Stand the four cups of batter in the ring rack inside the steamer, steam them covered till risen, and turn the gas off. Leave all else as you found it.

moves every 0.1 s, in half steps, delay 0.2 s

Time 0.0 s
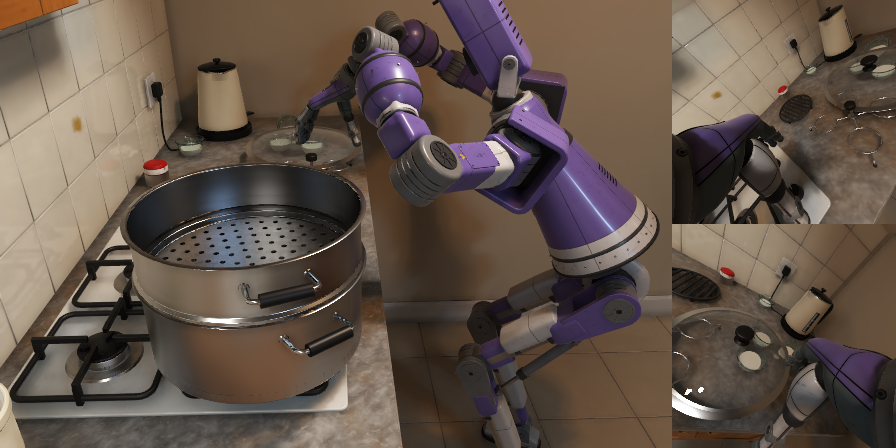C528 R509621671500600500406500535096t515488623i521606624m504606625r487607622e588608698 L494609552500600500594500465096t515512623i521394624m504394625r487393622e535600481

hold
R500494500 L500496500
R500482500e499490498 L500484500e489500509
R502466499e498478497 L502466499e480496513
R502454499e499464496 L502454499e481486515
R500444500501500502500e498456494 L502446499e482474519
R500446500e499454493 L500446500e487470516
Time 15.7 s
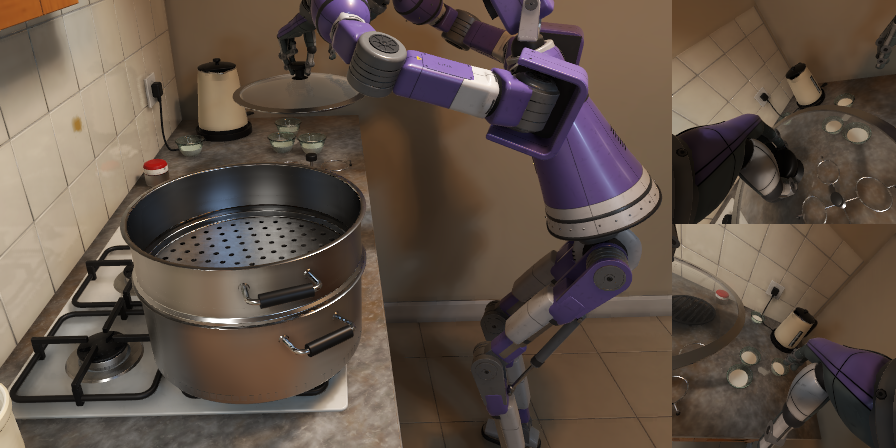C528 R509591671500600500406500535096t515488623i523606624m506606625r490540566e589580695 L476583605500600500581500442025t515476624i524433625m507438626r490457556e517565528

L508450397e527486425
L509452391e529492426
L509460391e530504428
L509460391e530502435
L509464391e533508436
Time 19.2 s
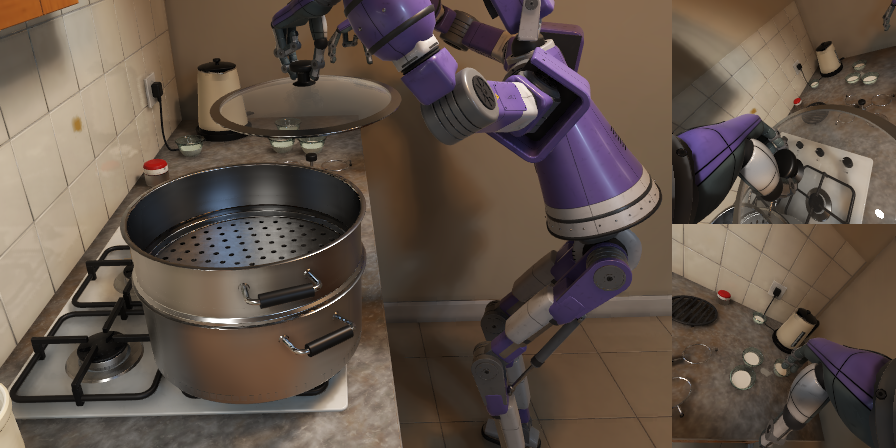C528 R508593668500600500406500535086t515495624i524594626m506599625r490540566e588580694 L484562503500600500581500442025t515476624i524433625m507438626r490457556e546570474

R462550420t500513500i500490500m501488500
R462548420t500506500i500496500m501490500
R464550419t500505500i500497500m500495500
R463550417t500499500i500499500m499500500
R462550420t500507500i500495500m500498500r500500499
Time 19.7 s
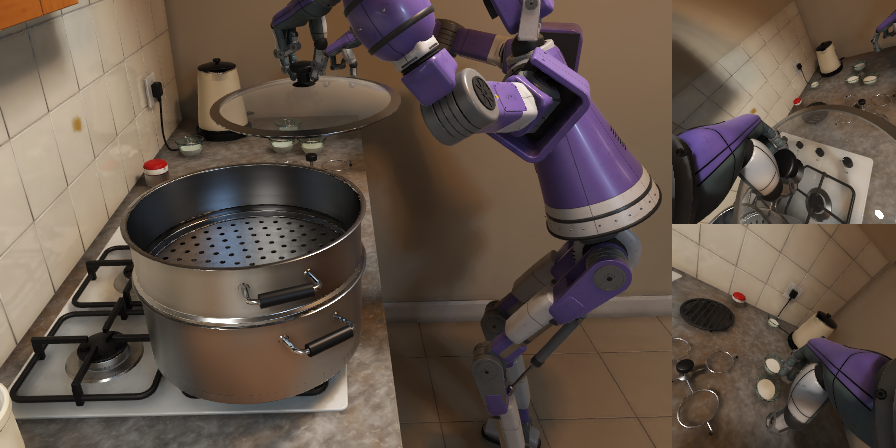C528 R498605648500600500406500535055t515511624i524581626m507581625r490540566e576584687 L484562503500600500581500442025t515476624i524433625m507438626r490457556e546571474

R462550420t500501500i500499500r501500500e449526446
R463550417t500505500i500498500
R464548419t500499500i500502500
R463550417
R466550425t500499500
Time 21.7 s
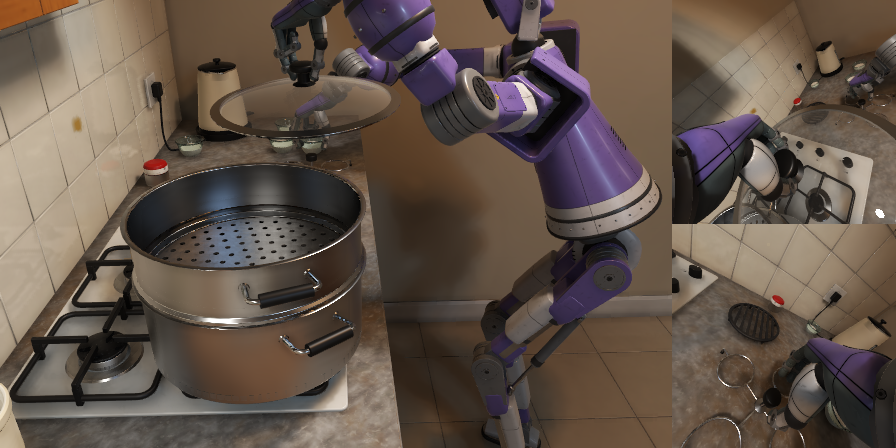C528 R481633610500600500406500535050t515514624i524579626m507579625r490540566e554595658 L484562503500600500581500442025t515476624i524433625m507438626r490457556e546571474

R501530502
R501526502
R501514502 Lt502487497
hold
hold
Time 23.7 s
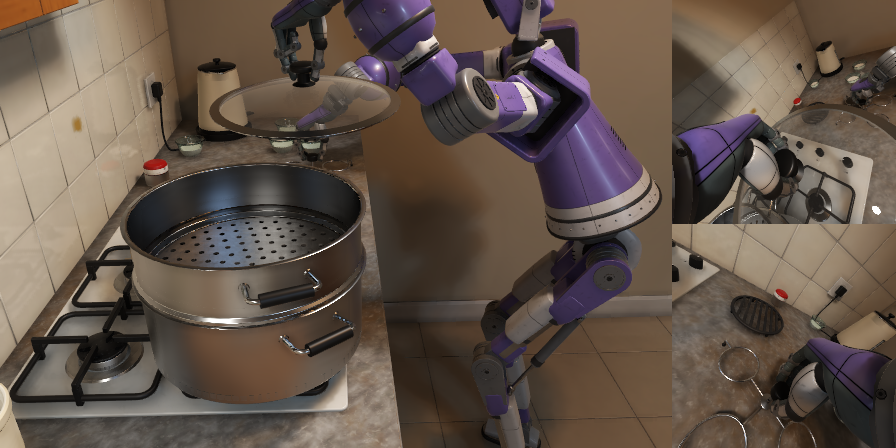C528 R481640610500600500406500535025t515526625i524567625m507566626r490540566e555599658 L484562503500600500581500442025t515476625i524433625m507438626r490457556e546571474

Rt501512497r500500497
Rr500500497
hold
Rr500500497
hold
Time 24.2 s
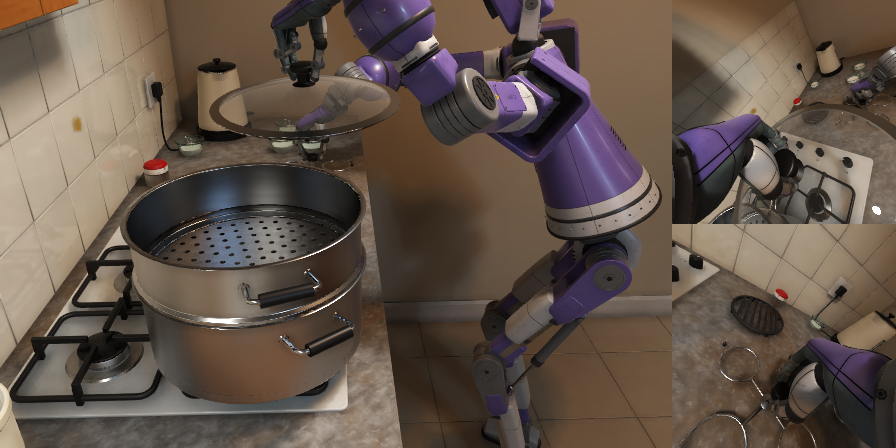C528 R481640610500600500406500535023t515527624i524565625m506564625r490540562e555599658 L484562503500600500581500442025t515476625i524433625m507438626r490457556e546571474

Rr500501497
hold
hold
R500488500r500501498
R500474500
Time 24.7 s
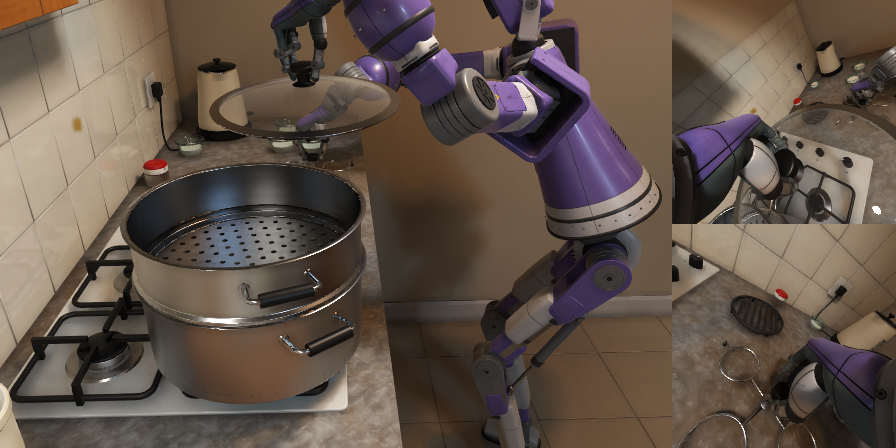C528 R481640610500600500406500535023t515527624i524565625m506564625r490541558e555599658 L484562503500600500581500442025t515476625i524433625m507438626r490457556e546571474

R500452500t500513497
R503436498t500512497r500501499e495474497
R502414496t500514497
R502404493t501515496i499493498m500492497
R503394490t501517495
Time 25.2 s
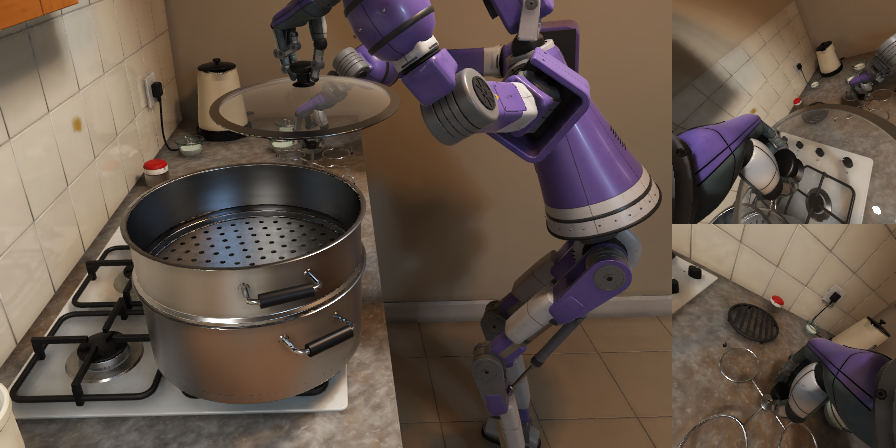C528 R481630610500600500406500535022t515527624i524565625m506564625r490543556e554595658 L484562503500600500581500442025t515476625i524433625m507438626r490457556e546571474

R503398488i499492498 L503494500
R503396488m500491496
R504396486e499428476
R504396486e502426473
R503394488e506420469
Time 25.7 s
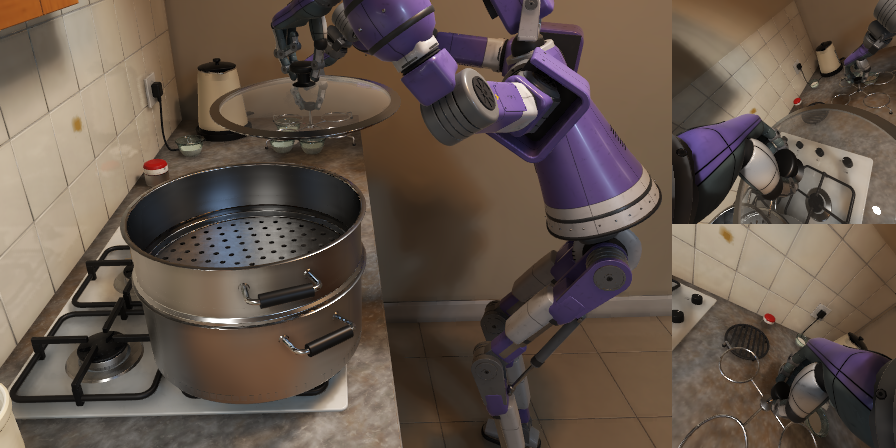C528 R481603607500600500406500535022t515528624i524565625m506564625r490543556e552580653 L484562503500600500581500442025t515476625i524433625m507438626r490457556e546571474

R503396488e510420464
R503394488e512424460
R504416489e513440462
R503422490e518438465
R502450493e515458473 Lt500486497i500506499m499506498
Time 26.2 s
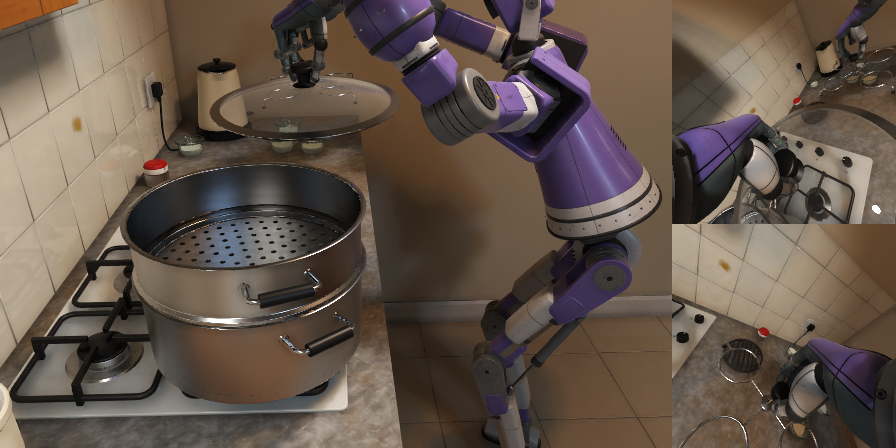C528 R482577603500600500406500535022t515528624i524565625m506564625r490543555e554561645 L484562503500600500581499442025t515476625i524433625m507438626r490457556e546571474

R502464496e510472480
R502480499e508482491
hold
hold
R501500502
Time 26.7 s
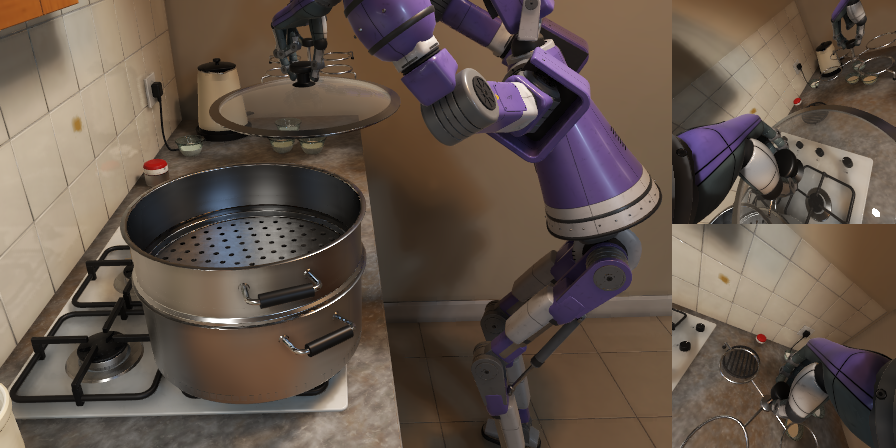C528 R482566602500600500406500535022t515528624i524565625m506564625r490543555e557550638 L484562503500600500581500442026t515476625i525433625m506438626r490457556e546571474

hold
hold
B501501502
B504503509
B508507520
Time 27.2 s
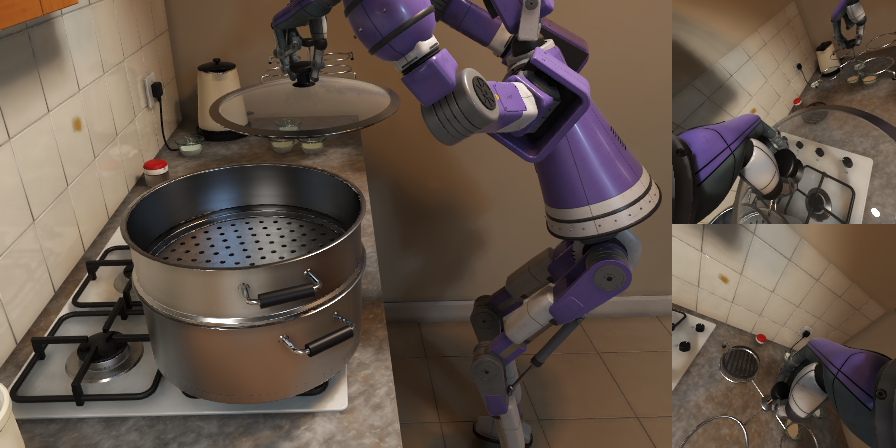C528 R482567602500600500406500535022t515528624i524565625m506564625r490543556e557550638 L484562503500600500581500442025t515476625i525433626m506438626r490457556e546571474

B512512532
B516516542
B520519551
B523522559
B526525566
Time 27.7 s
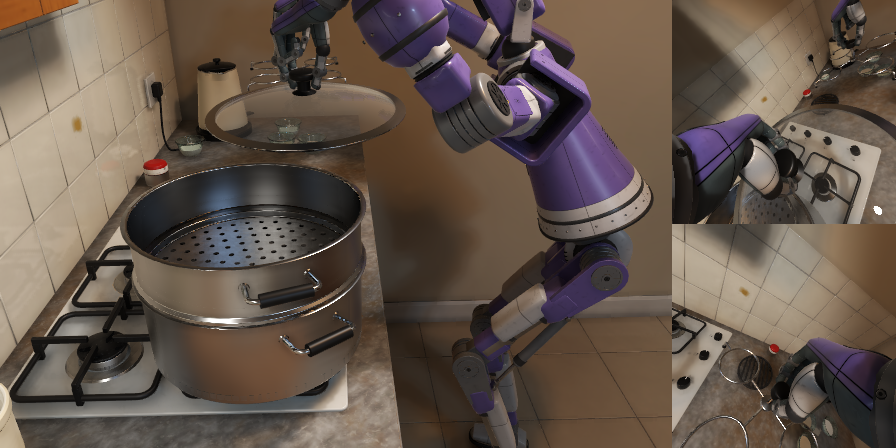C528 R473567584500600500403500525022t515528624i524565625m506564625r490543556e546550630 L485562486500600500587500450025t515475625i525433626m506438626r490457556e549571465

B528527572
B530529579
B530530581
Lt502487496i498507498 B531532582
B531532584
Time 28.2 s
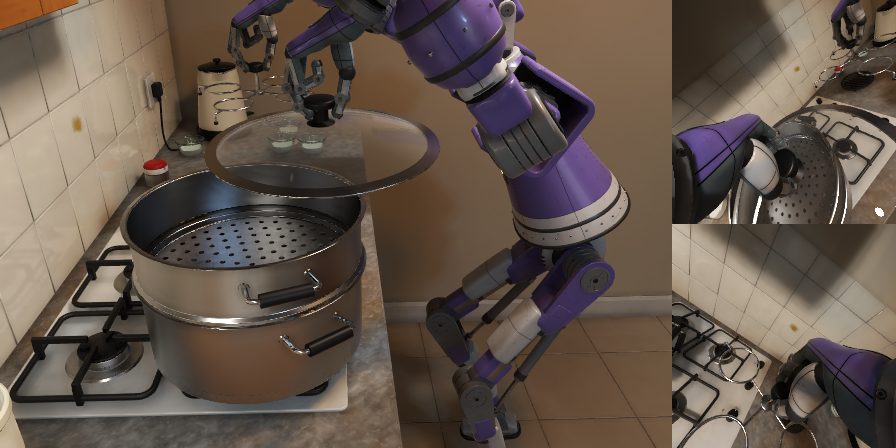C528 R458567536500600500400500500022t515528624i524565625m506564625r490543556e518550601 L494562445500600500597500474025t515475625i525433626m506438626r490457556e561571442

B530531581
B529530578
B528528573
B526526570
B524523564
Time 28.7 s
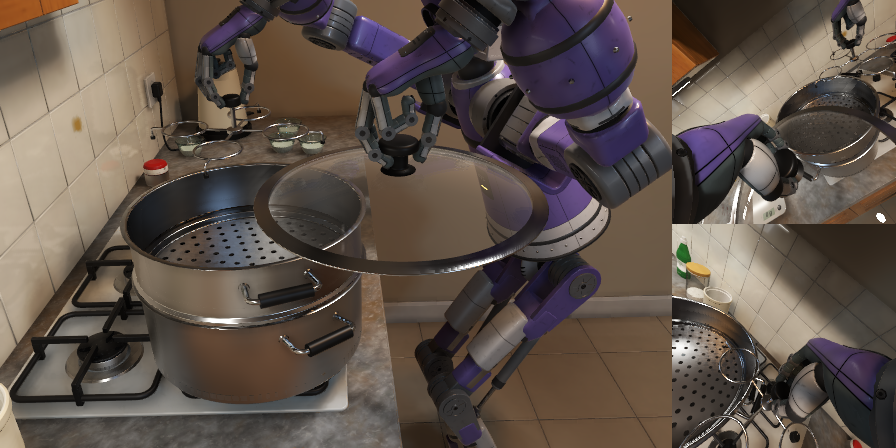C528 R457567479500600500404500471022t515528624i524564625m506564625r490543555e496550558 L518562402500600500600500503025t516475624i524433625m506439626r490457556e583571418

B521520554
B518516544
B514513536
B510509525
B505505513
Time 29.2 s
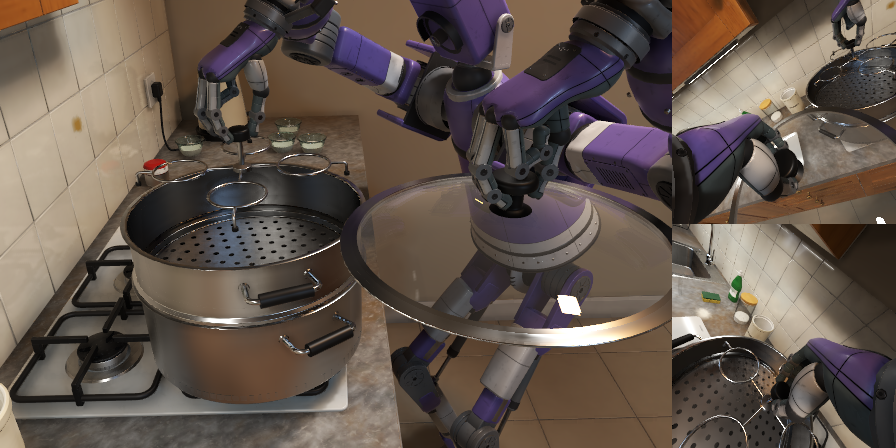C528 R466567440500600500412500452022t515528624i524564625m506564625r490543555e487550523 L542562377500600500597500524025t516475624i524433625m506439626r490457556e603571405

hold
Lt500488498
hold
hold
hold
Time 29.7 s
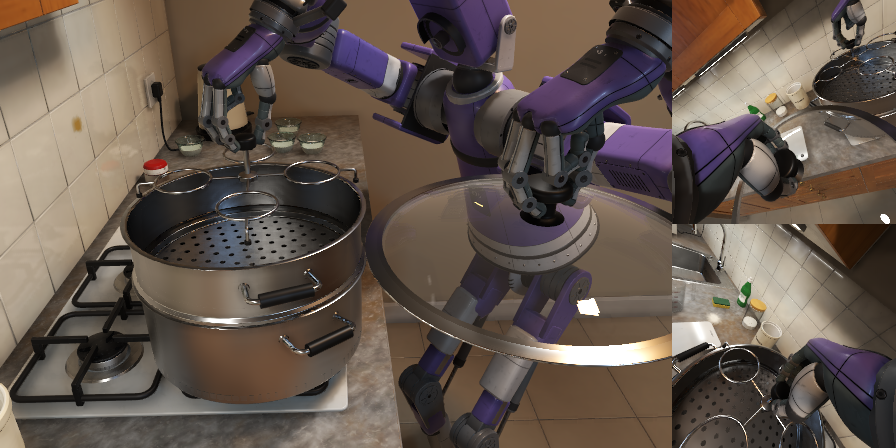C528 R468566434500600500414500449022t515528624i524564625m506564625r490543555e487550515 L546562374500600500596500527025t516475624i524433625m506439626r490457556e608571403

hold
hold
hold
R497508505
R491520507
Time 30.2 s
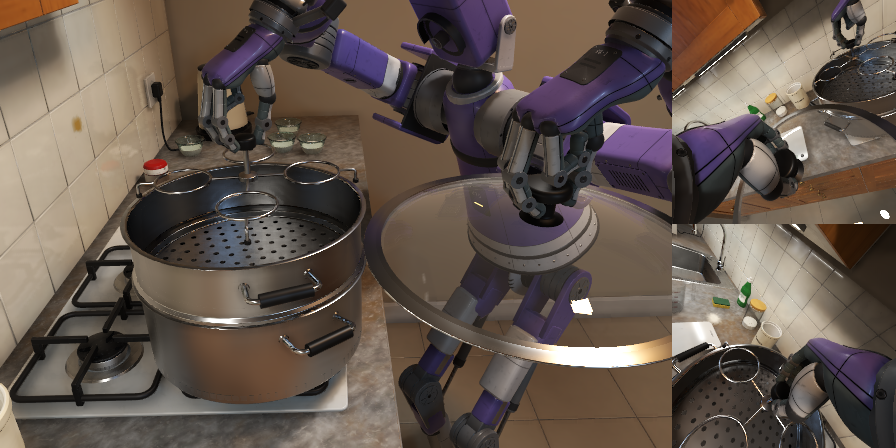C528 R468567434500600500414500449022t515528624i524564625m506564625r490543555e487550515 L546562374500600500596500527025t515476624i524433625m506439626r490457556e608571403

R486534508
R486546508502500499500t502516496m500492497
R492560506503500498500 Lt499487497
R497570502505500496500
R500570500505500496500
